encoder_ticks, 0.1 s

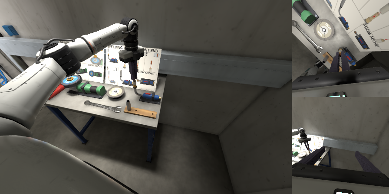R joints 23 86 33 141 -88 67 42, 404 -245 468, 88 37 -29, 37 -93 -9, 128. L joints 92 35 -79 55 -96 101 90, 599 323 167, 0 0 -100, 94 -33 0, 8. Torso joints 386. Base. Head 25 43. Camera 145 35 510, 66 31 -69, 42 -91 0
2313,3023,2427,3647,1047,2806,2531,128,3092,2447,1147,2673,961,3193,3073,8,386,0,0,2048,2331,2542

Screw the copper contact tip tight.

2312,3024,2427,3646,1047,2805,2531,128,3095,2447,1141,2672,963,3188,2738,0,387,0,0,2048,2330,2542
